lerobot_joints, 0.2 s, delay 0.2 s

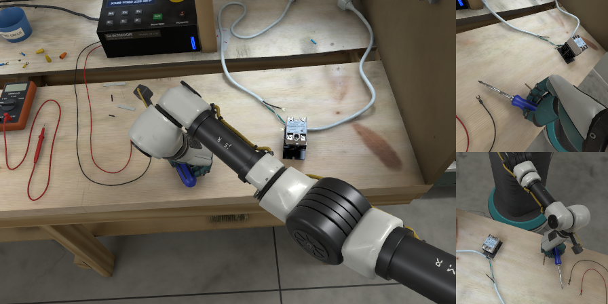R joints 65 -2 38 157 98 -67, 676 -169 39, 29 20 -93, -31 -90 -30, 20, tips 16 27 124, 22 60 125, 4 63 125, -13 62 122, -28 59 109. Torso joints 341. Camera 275 58 770, 40 -36 -85, -73 -68 -6
{"j1.pos": 65.2, "j2.pos": -1.7, "j3.pos": 38.0, "j4.pos": 156.6, "j5.pos": 97.8, "j6.pos": -67.5, "grip.pos": 21, "thumb_x.pos": 16.2, "thumb_y.pos": 26.5, "thumb_z.pos": 124.2, "index_x.pos": 21.5, "index_y.pos": 59.9, "index_z.pos": 125.3, "middle_x.pos": 4.2, "middle_y.pos": 63.4, "middle_z.pos": 125.3, "ring_x.pos": -12.7, "ring_y.pos": 62.2, "ring_z.pos": 122.3, "little_x.pos": -27.7, "little_y.pos": 58.7, "little_z.pos": 109.4, "t1.pos": 340.8}

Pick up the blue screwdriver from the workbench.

{"j1.pos": 66.4, "j2.pos": -1.7, "j3.pos": 43.2, "j4.pos": 156.1, "j5.pos": 103.7, "j6.pos": -70.1, "grip.pos": 5, "thumb_x.pos": 15.2, "thumb_y.pos": 49.6, "thumb_z.pos": 117.2, "index_x.pos": 20.5, "index_y.pos": 49.8, "index_z.pos": 122.3, "middle_x.pos": 4.1, "middle_y.pos": 56.4, "middle_z.pos": 123.4, "ring_x.pos": -11.6, "ring_y.pos": 57.1, "ring_z.pos": 120.3, "little_x.pos": -27.7, "little_y.pos": 58.6, "little_z.pos": 109.4, "t1.pos": 340.8}
